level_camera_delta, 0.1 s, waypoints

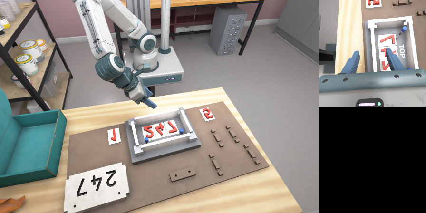R -32 510 481, 55 82 16, 27 0 -96, 60. Base. Camera 702, 0 76 66, 100 0 0

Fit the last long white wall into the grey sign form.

done
